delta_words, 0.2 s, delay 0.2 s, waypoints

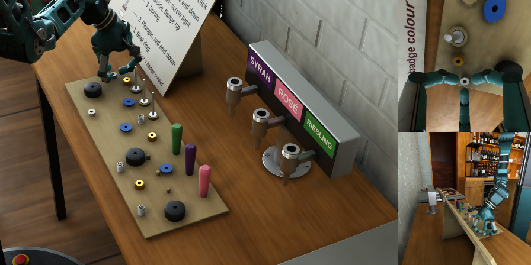R -173 993 1342, 0 100 0, -98 0 -22, 26, tips 0 -21 136, 19 11 136, -18 11 136. Base. Camera 1010, 3 66 75, 100 -4 0

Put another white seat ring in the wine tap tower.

R down 8 tipaway 0 close 1t500501500i500500500m500500500 B501500500
